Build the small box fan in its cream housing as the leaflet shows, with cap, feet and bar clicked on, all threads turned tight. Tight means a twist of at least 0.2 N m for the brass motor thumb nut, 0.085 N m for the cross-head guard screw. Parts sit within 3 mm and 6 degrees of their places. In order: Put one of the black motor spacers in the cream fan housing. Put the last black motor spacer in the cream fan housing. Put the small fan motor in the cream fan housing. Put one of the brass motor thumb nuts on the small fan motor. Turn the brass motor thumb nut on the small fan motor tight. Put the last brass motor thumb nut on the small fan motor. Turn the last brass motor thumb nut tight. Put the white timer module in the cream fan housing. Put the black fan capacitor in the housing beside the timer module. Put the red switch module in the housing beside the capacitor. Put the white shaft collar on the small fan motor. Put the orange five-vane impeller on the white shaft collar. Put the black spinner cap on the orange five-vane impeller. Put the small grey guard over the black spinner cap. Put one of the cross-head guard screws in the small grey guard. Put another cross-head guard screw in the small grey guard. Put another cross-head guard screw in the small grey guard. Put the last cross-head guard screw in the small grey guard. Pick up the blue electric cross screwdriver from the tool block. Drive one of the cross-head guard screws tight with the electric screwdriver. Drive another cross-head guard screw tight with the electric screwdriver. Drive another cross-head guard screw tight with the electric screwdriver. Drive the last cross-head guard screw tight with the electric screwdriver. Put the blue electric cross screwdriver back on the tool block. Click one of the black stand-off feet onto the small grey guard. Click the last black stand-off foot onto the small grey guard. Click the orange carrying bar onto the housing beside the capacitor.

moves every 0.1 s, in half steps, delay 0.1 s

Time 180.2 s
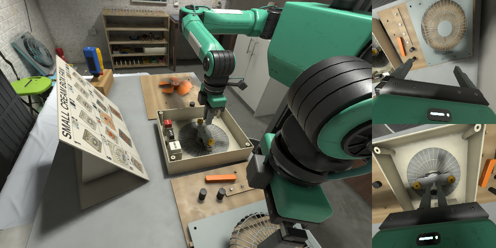C541 R526600369501600499525498403016e508538462 L535574282501600500486500401110e628532280

R501510502
R501510504
R501510504
R501510502
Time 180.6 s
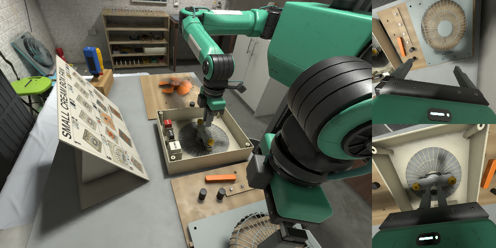C541 R526603369501600499525498403016e508539462 L535574282501600500486500401110e628532280

R501510502
R501510502
R501510504
R501512504
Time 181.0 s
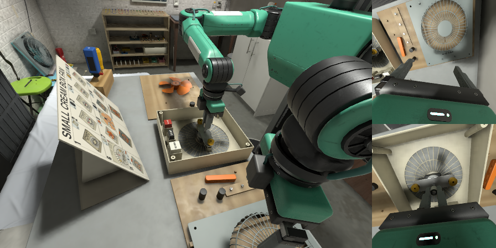C541 R526605369501600499525499403016e508540461 L535574282501600500486500401110e628532280

R501512504
R501510502
R501508502
R501510502
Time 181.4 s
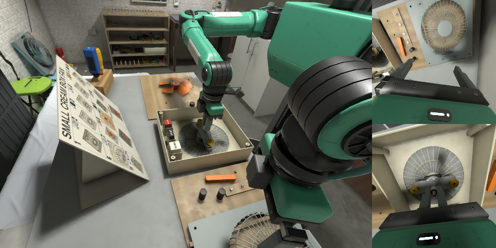C541 R526608369501600499525499403016e508542461 L535574282501600500486500401110e628532280

R501510502
R501510502
R501510504
R501510504
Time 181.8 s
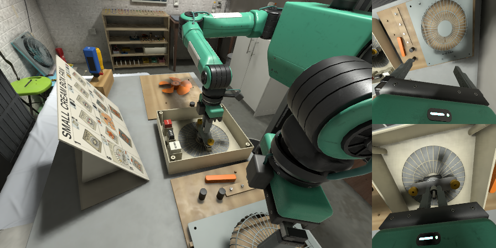C541 R526610369501600499525499403016e509543461 L535574282501600500486500401110e628532280

R501510502
R501510502
R503510501
R501510504
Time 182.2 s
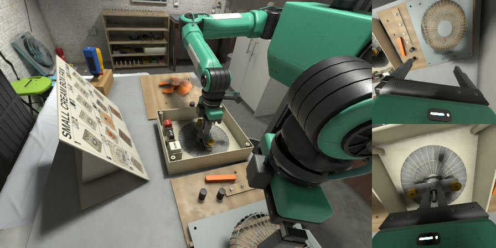C541 R527613369501600499525499403016e509544461 L535574282501600500486500401110e628532280

R501508504
hold
R501498502
hold
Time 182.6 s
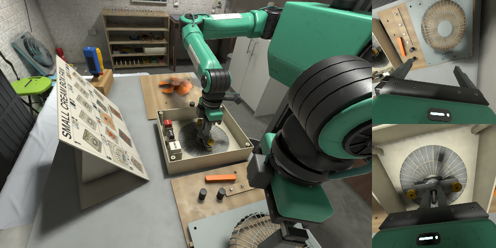C541 R527613369501600499525499403016e509545461 L536574282500600500486500401110e628532280

hold
hold
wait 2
R501498504500500500510
hold
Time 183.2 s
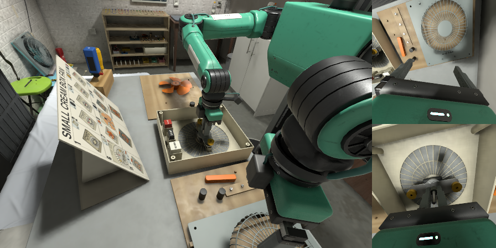C541 R527613369501600499525499403016e509545461 L535574282501600500486500401110e628532280

hold
hold
R501494502
R501478502
R501460502
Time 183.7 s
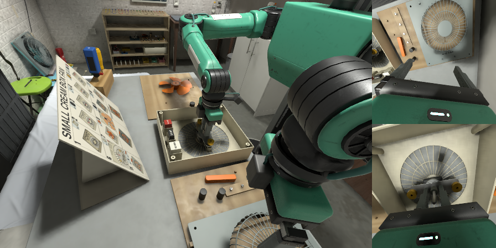C541 R527613369501600499525499403026e509544461 L535574282501600500486500401110e628532280

R501452502
R501450502
R499450503
R497454514
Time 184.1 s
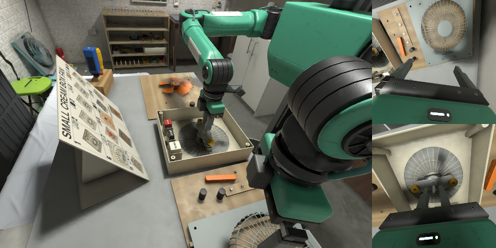C541 R526603369501600499525499403026e508539461 L535574282501600500486500401110e628532280

R489464543500502500500
R477474573500506500500
R468486599500508500500
R464494611500510500538
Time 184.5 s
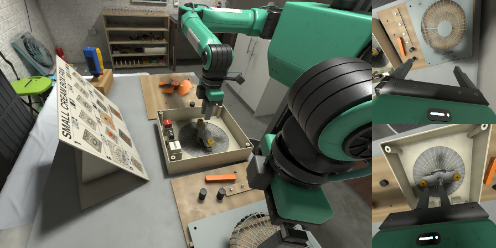C541 R523596379500600499523499403026e506536475 L535574282501600500486500401110e628532280

R464500615500510500500
R466500615502510499500
R465500613502510499500
R463500614500510500500e516498612
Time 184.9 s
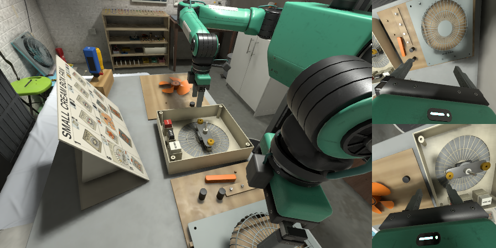C541 R516596403500600499516499401064e506536499 L535574282501600500486500401110e628532280

R463500614500510500500e523492613
R465498613500510500500
R464498611502510499500
R464498611502510499500
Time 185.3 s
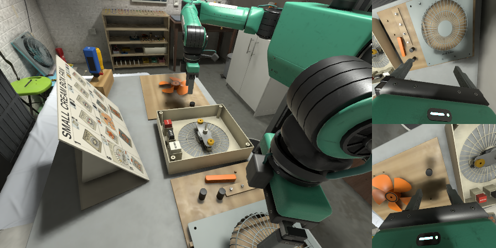C541 R508596426500600498509498400064e513535523 L535574282501600500486500401110e628532280

R464500611502510499500
R465500613501510502500
R463500614501510502500
R467512606500510500500
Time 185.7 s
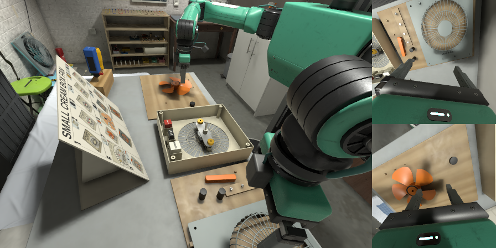C541 R500597449500600499502499400064e524537543 L535574283501600500486500401110e628532280

R474540586502510499500e541510555
R480564559502508499500e523508530
R490562530500506500500e507508508
R497544510501504502500e499512498
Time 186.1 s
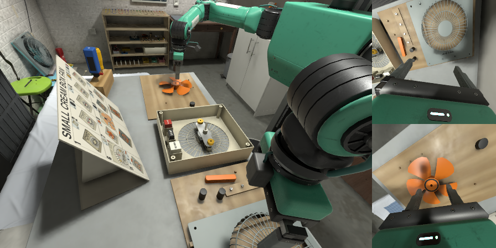C541 R494606466500600499495499400064e530539552 L535574283501600500486500401110e628532280

R503522503
hold
hold
hold
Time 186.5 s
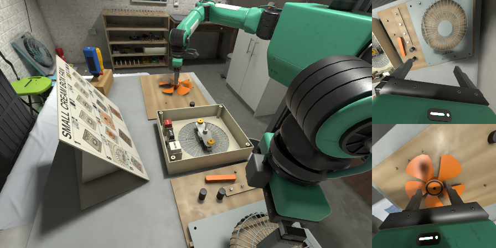C541 R494611466499600500494500400064e530540552 L535574283501600500486500401110e628532280

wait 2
R501498497
R503498497
hold
R502498499
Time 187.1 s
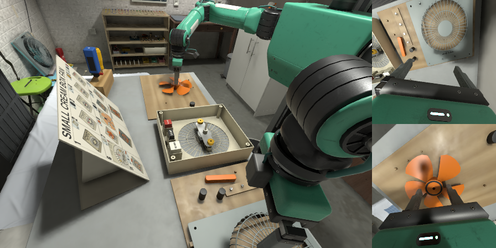C541 R494611466499600500494499400064e530540551 L535574283501600500486500401110e628532280

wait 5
R505510502
R505522502500502500500
R505528502
R503522501
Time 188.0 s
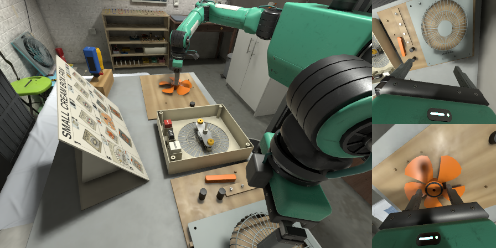C541 R495614466500600500493500400064e530541551 L535574283501600500486500401110e628532280

R503512501
hold
hold
R502498499500500500460
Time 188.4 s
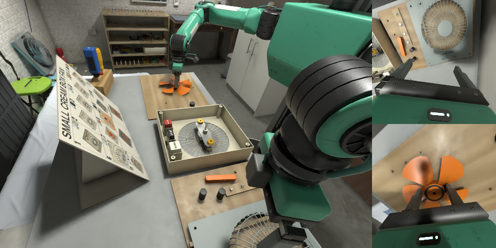C541 R495616466500600500493500400064e530541551 L535574283501600500486500401110e628532280

R500498500500500500460
R501498502500500500460
R503498501500500500490
R503498501500500500490
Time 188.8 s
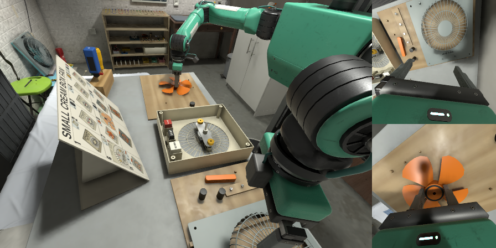C541 R495616466500600500493500400050e530541551 L535574283501600500486500401110e628532280

R502498499500500500490
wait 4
R503482501
R502462499
R504436494
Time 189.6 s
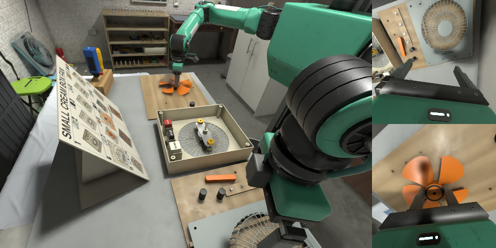C541 R495614466500600499493499400050e530541551 L535574283501600500486500401110e628532280

R507418484
R514412464500498500500
R522418442500494500500
R529438422500492500500e456478442
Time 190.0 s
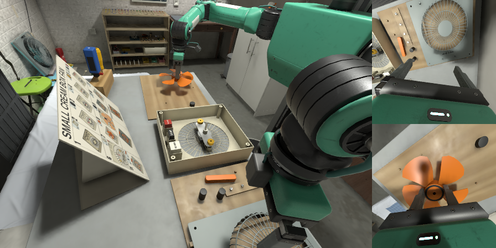C541 R497598461500600499494499400050e527537548 L535574283501600500486500401110e628532280

R533458409500492500500e449478426
R536478402500490500500e446484414
R537490399500490500500
R537494399500490500500
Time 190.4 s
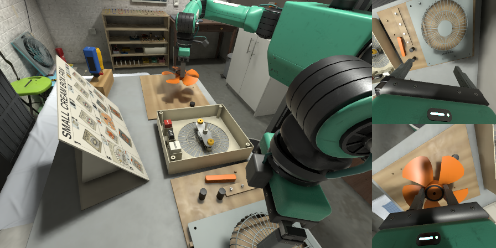C541 R503591442500600500501500400050e517534532 L535574283501600500486500401110e628532280

R537496399498490501500
R537498399498490501500
R537498399497490499500e468498399
R537498399499490498500e474494390
